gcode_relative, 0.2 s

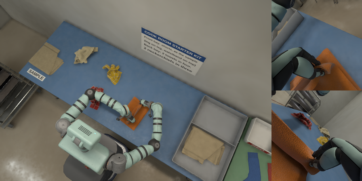R 573 -118 67, 0 32 -95, 9 94 32, 1, tips 12 28 105, 18 44 106, 3 41 107. L 399 -116 67, 0 22 -97, 0 97 22, 2, tips 12 -29 105, 18 -43 106, 1 -42 104. Base. Camera 162 -356 1707, 28 20 -94, 52 -85 -2

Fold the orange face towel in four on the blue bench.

T1 G91 G1 X-0.7 Y-10.8 Z-10.3 A2.0 B-0.1 C0.4 S0.0
T2 G91 G1 X-0.9 Y-10.5 Z-10.2 A1.7 B-0.3 C0.0 S0.0
